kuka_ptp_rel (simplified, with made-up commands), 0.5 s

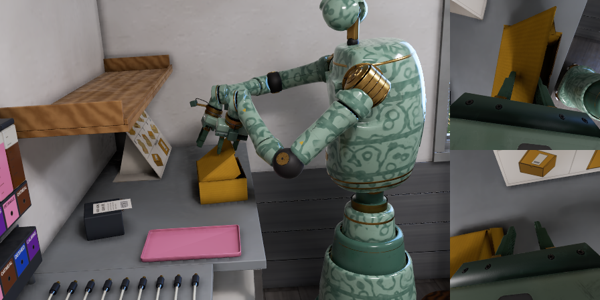R joints 79 35 -78 86 81 -82 65, 629 -175 125, 46 9 -89, 20 -98 0, 40. L joints 51 12 -43 106 84 -126 19, 505 29 148, 31 -29 -90, -95 -19 -26, 38. Torso joints 334. Base. Camera 330 1628 648, 11 -95 -29, -99 -9 -6

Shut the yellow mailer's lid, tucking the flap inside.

R: PTP_REL {A1 -0.03, A2 -0.11, A3 -0.01, A4 -0.25, A5 0.00, A6 0.09, A7 -0.17}
L: PTP_REL {A1 -7.18, A2 0.20, A3 -1.82, A4 3.96, A5 -13.36, A6 5.68, A7 -4.94}
L: GRIP(56.1)
